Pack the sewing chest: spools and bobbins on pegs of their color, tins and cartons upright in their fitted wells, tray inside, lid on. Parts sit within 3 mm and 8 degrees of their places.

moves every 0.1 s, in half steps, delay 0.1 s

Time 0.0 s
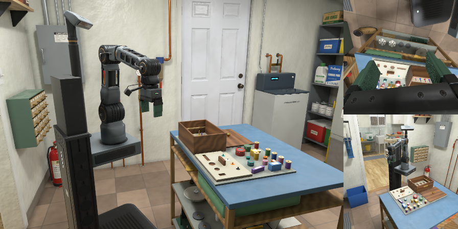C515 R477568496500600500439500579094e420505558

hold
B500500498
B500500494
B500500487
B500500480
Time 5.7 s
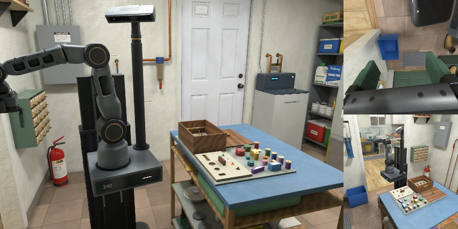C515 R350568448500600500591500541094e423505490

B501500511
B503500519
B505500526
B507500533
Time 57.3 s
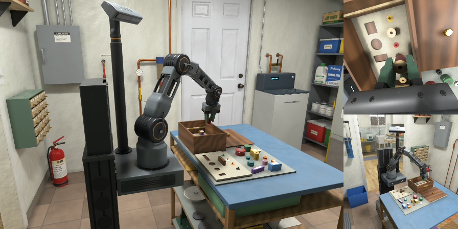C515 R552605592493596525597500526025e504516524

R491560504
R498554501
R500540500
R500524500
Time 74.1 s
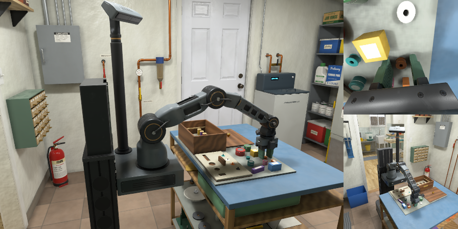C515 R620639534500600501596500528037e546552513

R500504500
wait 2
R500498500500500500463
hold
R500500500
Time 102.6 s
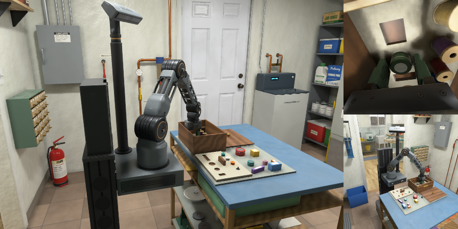C515 R530633592500600500596500528050e500523538

R502438499
R505424497
R521428491498500500486
R547440482
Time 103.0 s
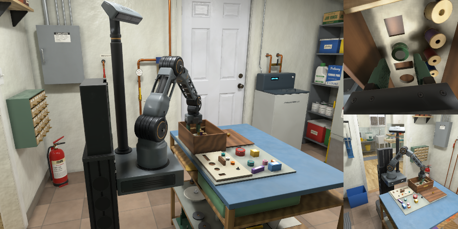C515 R531619592500600500596500528050e497517531

R572456474
R584472466
R591484464500498500500
R593490464
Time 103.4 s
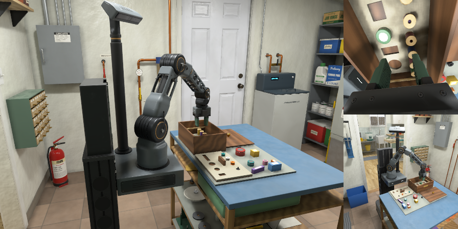C515 R547610586499600500596501528037e503517527

R593494464
R593494464
R593496464
R593498462
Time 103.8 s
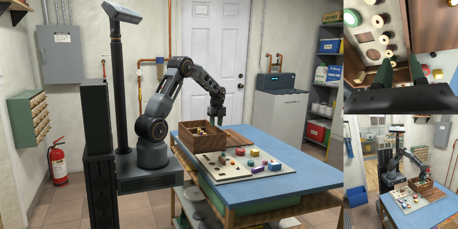C515 R565609578499600500596501529036e510520526

R593504464
R591514464
R582526468
R568542475
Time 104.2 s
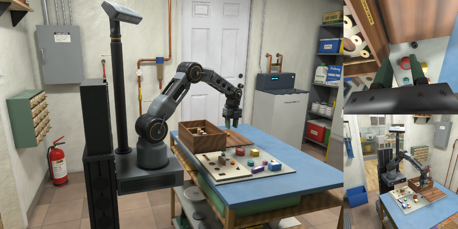C515 R588611569499600500596501529036e524529525

R545558484
R522576493
R507578497
R500568500
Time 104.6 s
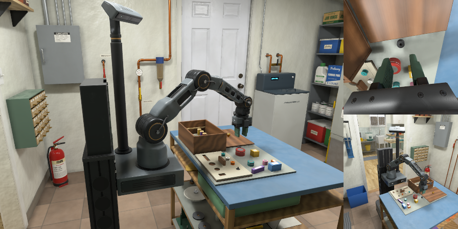C515 R596622566499600500596501529036e530536526

R498550500
R498532501
R500518502
R500508500
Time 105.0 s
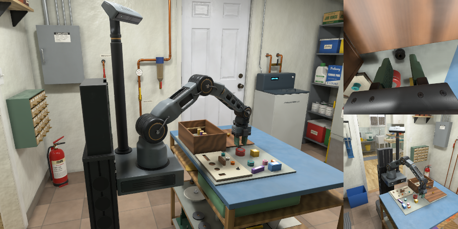C515 R596634566500600500596500529036e533541528

hold
hold
R500500500
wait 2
R500508500
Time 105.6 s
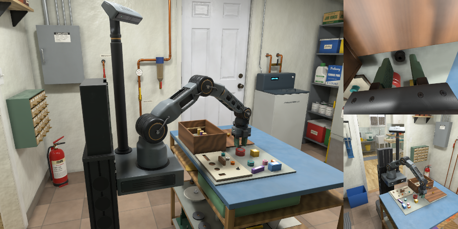C515 R596635566500600500596500529036e533541528

R500514500502502500500
R500516500
R500516500500500500500
R500514500
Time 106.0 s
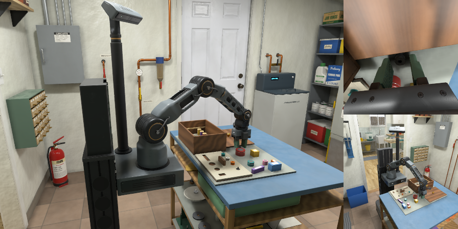C515 R596639566500600500596500528036e534543529

R500508500
hold
hold
R500500500500500500464
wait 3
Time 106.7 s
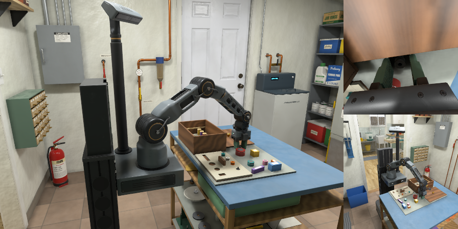C515 R596640566500600500596500528036e535544529

hold
hold
hold
hold
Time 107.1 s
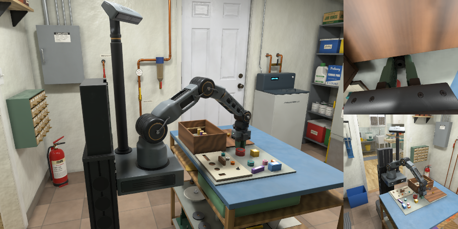C515 R596640566500600500596500528020e535544529

R500488498
R499466496
R494452480
R487450458
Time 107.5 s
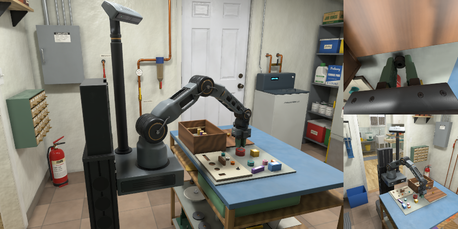C515 R595634564500600500596500528020e533539527

R482460436
R478474419
R474486410
R473496405
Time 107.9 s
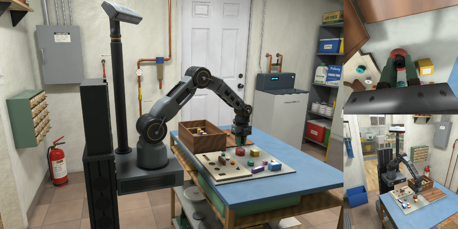C515 R591627547500600501596500528020e527528518

R473504405
R473508405
R473508405
R475508406
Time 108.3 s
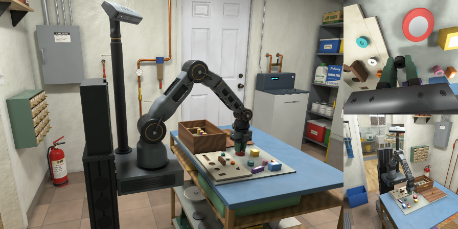C515 R585628529500600501596500528020e524523510

R475508408
R474508410
R476508418
R481508434
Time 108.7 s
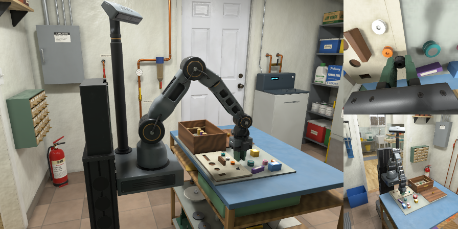C515 R579630508500600501596500528020e521519501

R488510456
R493510476
R496508489
R499504496
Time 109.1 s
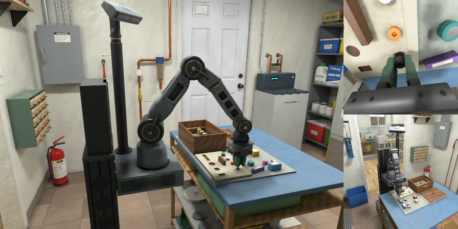C515 R577632500500600500596500528020e520518497

R500502498
hold
hold
R502504500
R501506502
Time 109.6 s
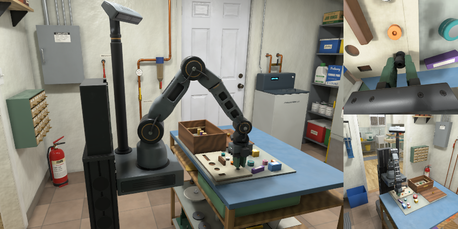C515 R577633499500600500596500528020e520519496

R500510502
R500512500
R500514498
R500518500
